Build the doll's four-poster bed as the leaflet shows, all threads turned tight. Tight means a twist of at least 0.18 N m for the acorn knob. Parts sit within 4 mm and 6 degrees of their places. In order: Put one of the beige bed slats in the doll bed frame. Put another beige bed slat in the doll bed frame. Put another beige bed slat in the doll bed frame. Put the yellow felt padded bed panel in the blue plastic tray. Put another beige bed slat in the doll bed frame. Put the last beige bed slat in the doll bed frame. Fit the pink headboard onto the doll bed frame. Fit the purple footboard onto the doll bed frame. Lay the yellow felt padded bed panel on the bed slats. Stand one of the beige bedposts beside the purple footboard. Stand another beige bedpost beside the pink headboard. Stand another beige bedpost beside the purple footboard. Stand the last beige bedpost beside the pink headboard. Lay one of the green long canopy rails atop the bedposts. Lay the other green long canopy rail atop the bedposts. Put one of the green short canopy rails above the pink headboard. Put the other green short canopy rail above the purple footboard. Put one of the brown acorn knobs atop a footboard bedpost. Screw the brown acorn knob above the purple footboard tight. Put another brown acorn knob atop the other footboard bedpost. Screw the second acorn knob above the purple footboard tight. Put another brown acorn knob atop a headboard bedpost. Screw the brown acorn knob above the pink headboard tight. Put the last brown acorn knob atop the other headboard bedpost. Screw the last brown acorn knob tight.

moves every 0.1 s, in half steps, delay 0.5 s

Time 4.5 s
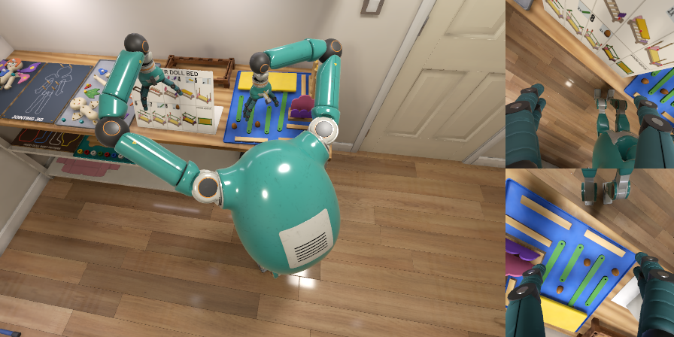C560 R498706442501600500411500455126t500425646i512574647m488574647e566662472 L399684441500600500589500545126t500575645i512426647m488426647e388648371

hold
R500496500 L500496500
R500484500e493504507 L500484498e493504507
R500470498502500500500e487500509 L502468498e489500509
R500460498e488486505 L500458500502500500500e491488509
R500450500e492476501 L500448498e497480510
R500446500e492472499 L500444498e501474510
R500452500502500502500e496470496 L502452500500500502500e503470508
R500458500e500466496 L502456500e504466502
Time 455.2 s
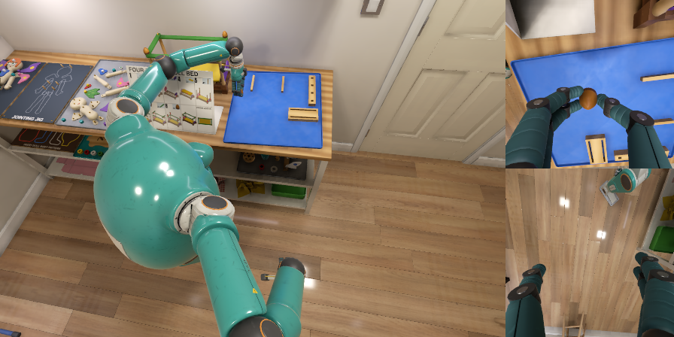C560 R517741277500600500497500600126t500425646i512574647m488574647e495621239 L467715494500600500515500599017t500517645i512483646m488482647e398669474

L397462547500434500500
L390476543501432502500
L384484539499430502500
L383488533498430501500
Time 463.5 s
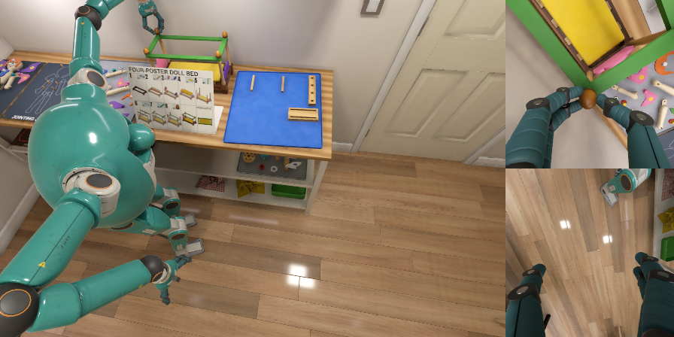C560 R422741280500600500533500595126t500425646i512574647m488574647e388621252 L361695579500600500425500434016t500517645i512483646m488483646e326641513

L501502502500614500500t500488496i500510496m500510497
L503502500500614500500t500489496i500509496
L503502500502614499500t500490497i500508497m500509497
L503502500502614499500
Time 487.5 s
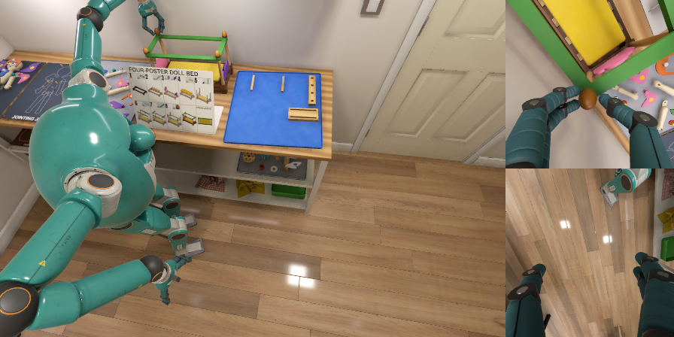C560 R422741280500600500533500595126t500425646i512574647m488574647e388621253 L361695580500600500427500432023t500520646i512480646m488480646e326643514

L500500503502620499500t500481491i500516494m500514494
L500498503502620499500t500480491i500517494m500515494
L500498503503618500500t500481491
L500498503503618500500
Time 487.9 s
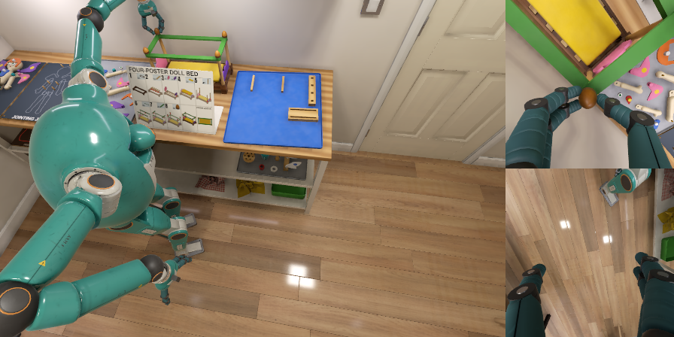C560 R422741280500600500533500595126t500425646i512574647m488574647e388621253 L360696580500600500410500457018t500517645i512481646m488482646e327643514

L498498501503620500500
L500498500500620500500t500483492m500515495
L501498502500618500500
L501498502502618499500
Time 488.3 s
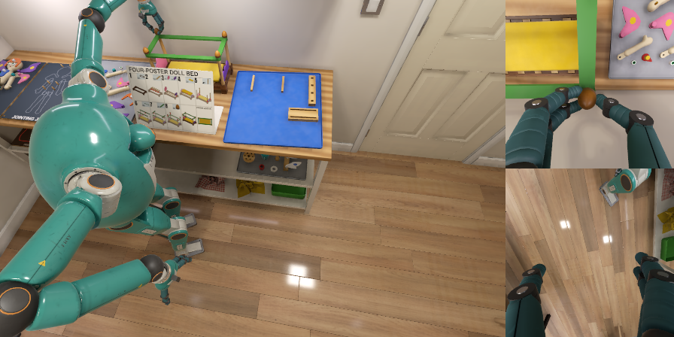C560 R422741280500600500533500595126t500425646i512574647m488574647e388621253 L360696581501600500415501552015t500515644i512482646m488483646e327644514

L501498502503620500500
L501498502503620500500t500484493i500515495m500514495
L501500502502618499500m500513495
L500500500502618499500
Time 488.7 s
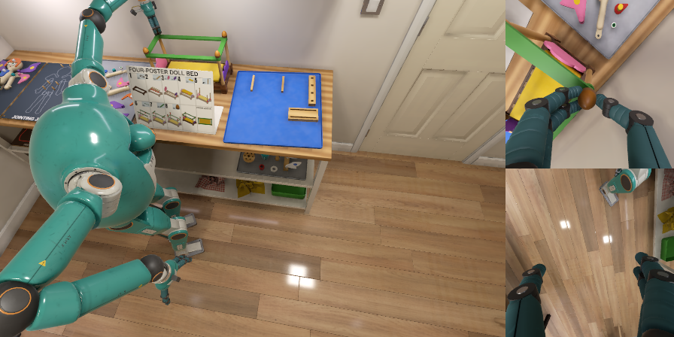C560 R422741280500600500533500595126t500425646i512574647m488574647e388621253 L361696581500600499476501597015t500515644i512482646m488483646e329645515

L500500500502612499500t500485493i500514495m500512495
L500500503502570499500t500485494m500511496
L500498503502526499500i500513496
hold
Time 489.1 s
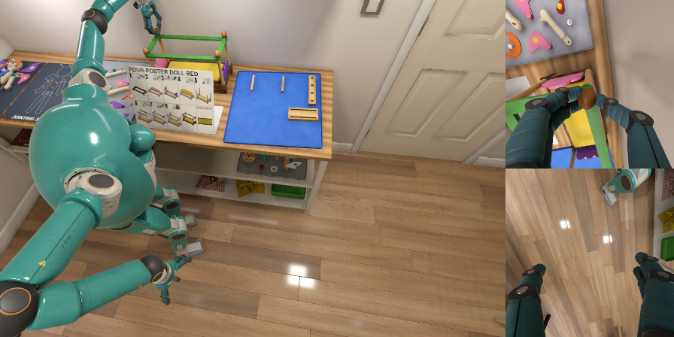C560 R422741280500600500533500595126t500425646i512574647m488574647e388621253 L361696581500600499560501580016t500515644i512482646m488483646e329646515

Lt500485494
Lt500489496i500509497m500508498
L498500501500492500500t500496499i500503499m500503499
L498500501500480500500t500501500i500499500m500499500
